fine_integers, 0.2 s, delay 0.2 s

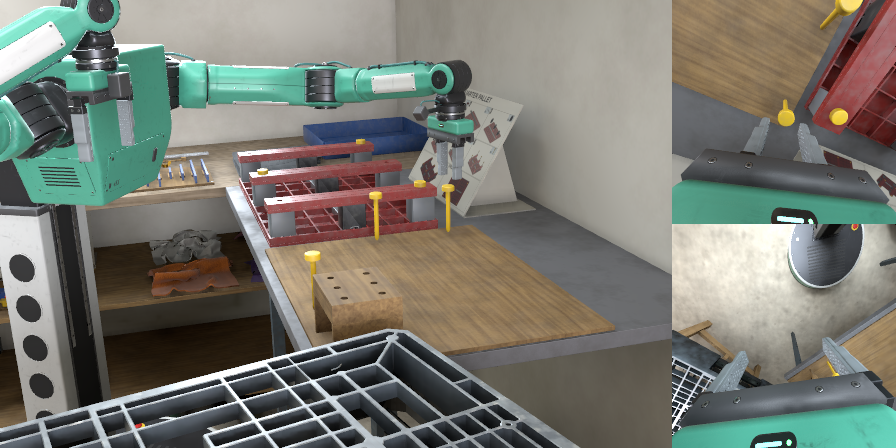R 327 -386 337, 0 0 -100, 0 100 0, 110. L 765 267 149, -1 0 -100, -71 71 0, 43. Base. Camera 1037 -1473 576, -29 91 -29, 96 29 -4
32695,-38616,33687,-10,-31395,2,11000,76507,26685,14928,12009,-28945,-15,4259,0,0,0

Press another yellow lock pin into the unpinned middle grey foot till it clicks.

32686,-38606,33690,-11,-31393,-4,11000,76120,26665,12216,12005,-28937,-15,4259,-1,9,0
